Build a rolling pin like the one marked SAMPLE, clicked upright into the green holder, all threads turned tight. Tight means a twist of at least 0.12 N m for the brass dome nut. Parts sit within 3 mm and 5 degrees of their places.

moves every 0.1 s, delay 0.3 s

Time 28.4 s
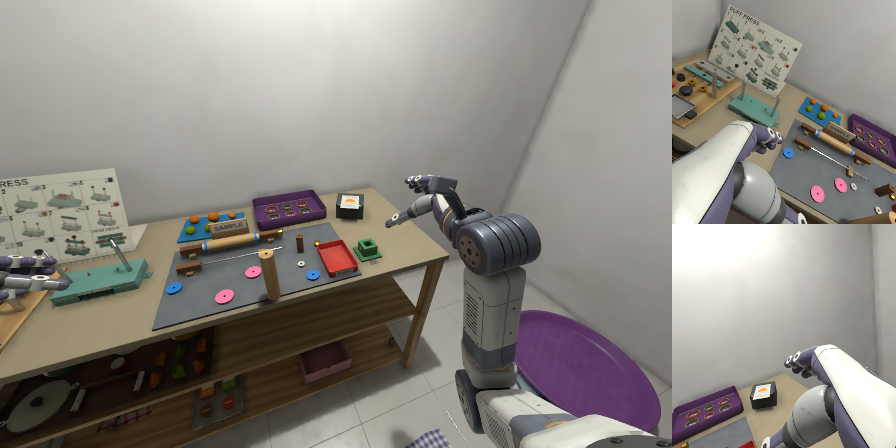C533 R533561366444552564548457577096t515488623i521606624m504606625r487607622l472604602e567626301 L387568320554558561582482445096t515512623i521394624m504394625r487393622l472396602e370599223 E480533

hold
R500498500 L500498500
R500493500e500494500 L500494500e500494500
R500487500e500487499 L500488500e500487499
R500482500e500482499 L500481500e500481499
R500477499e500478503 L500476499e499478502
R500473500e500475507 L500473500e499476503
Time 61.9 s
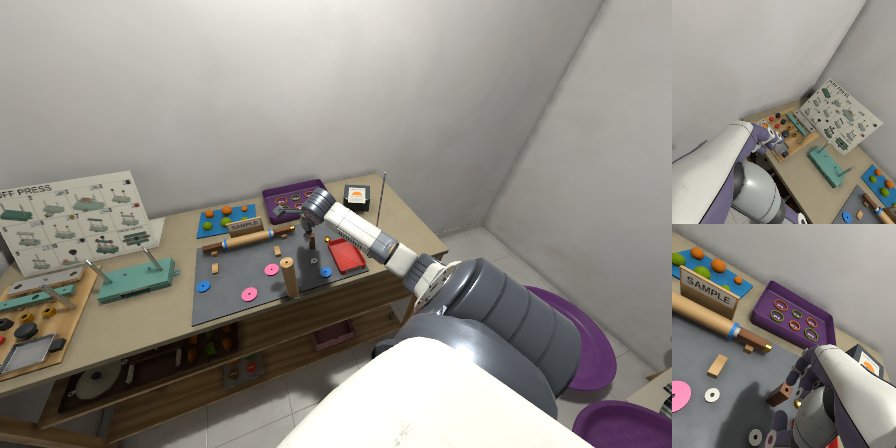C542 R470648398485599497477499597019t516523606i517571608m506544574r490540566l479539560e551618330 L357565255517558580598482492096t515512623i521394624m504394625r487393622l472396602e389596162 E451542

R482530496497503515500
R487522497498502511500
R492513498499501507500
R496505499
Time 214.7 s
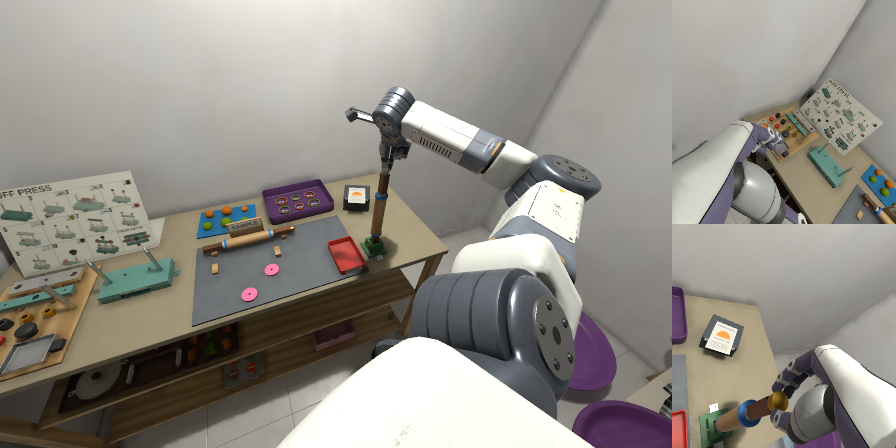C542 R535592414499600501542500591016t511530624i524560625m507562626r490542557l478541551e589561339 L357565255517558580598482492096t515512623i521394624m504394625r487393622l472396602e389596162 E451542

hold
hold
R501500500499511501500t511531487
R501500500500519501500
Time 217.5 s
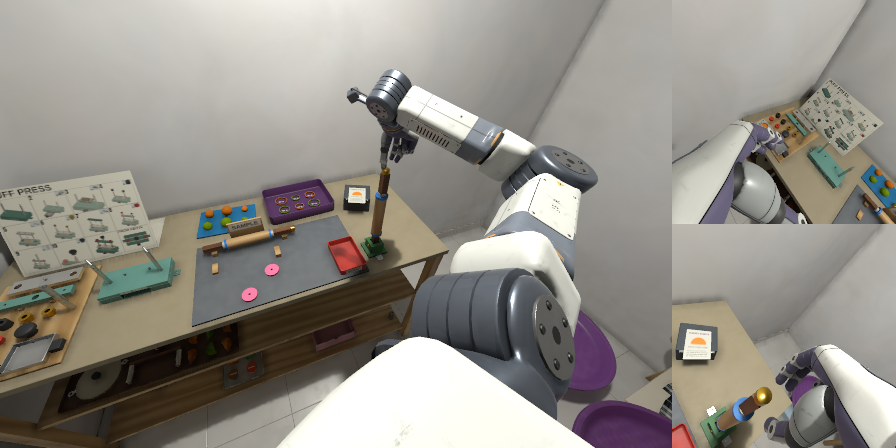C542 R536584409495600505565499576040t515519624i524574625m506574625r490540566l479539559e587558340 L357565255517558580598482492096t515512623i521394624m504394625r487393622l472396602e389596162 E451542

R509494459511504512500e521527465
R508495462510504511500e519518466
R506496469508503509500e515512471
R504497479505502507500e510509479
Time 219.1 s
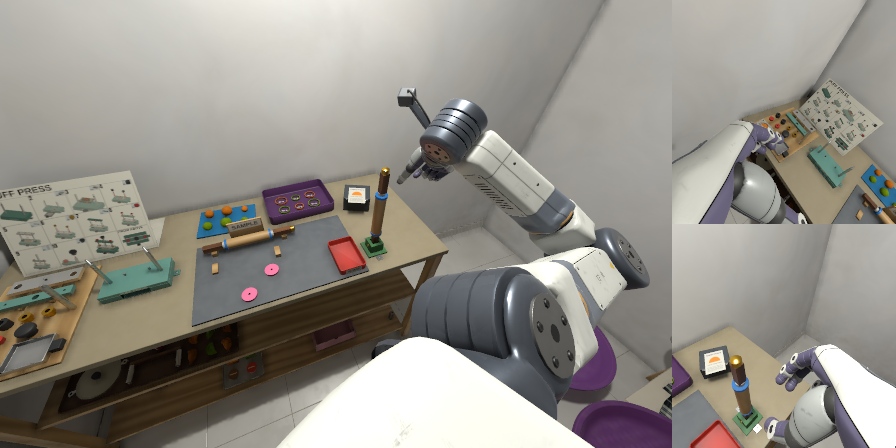C542 R541577379466587536573500568040t515519624i524574625m506574625r490540566l479539559e603580315 L357565255517558580598482492096t515512623i521394624m504394625r487393622l472396602e389596162 E451542

hold
hold
hold
hold
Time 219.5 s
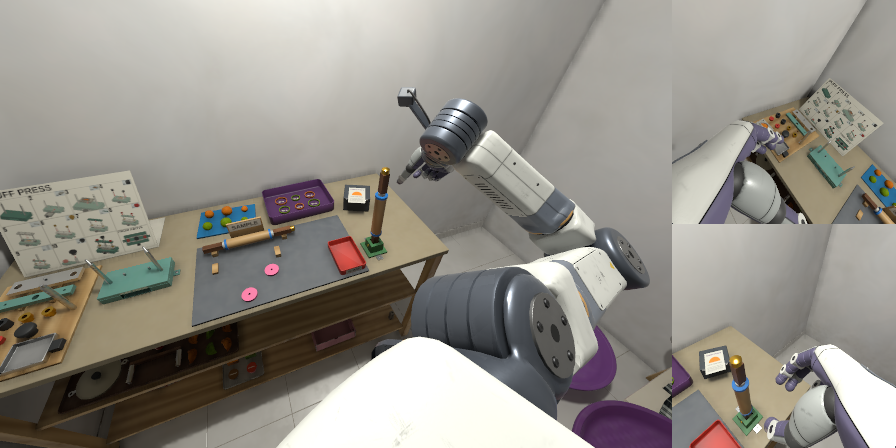C542 R541577379466587536573500568040t515519624i524574625m506574625r490540566l479539559e603580315 L357565255517558580598482492096t515512623i521394624m504394625r487393622l472396602e389596162 E451542

done
